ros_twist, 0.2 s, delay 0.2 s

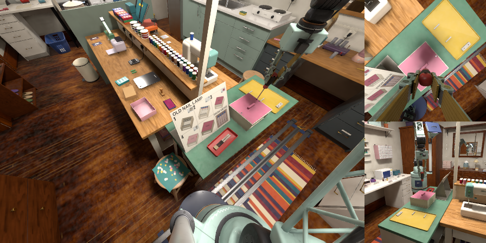R 790 96 1128, 0 0 -100, 26 -97 0, 31. Base. Camera 42 245 1565, 48 27 -84, 50 -87 0

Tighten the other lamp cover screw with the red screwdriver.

twist: {linear: {x: -0.066, y: 0.031, z: -0.001}, angular: {x: -0.02, y: 0.02, z: 1.47}}
gripper: {position: 0.000}
cmd_vel: {linear: {x: 0.000, y: 0.000}, angular: {z: 0.00}}
